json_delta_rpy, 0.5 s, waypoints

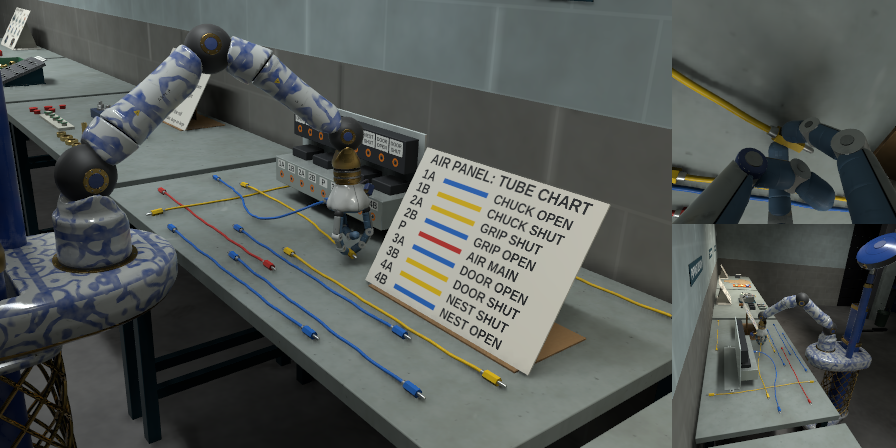R 555 -175 28, -1 -11 -99, -14 -98 11, 17, tips 0 29 102, 10 1 143, -11 1 144. Base. Camera -276 -1269 609, 55 76 -36, 81 -58 2

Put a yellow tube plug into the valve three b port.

{"arm": {"position": {"x": 2.7, "y": 21.7, "z": 68.9}, "rotation": {"roll": 0.2, "pitch": -2.4, "yaw": 28.0}, "thumb": {"thumb_x": 0.0, "thumb_y": 0.1, "thumb_z": -0.1}, "index": {"index_x": -20.8, "index_y": -2.0, "index_z": -11.9}, "middle": {"middle_x": 21.0, "middle_y": -1.4, "middle_z": -11.9}}}
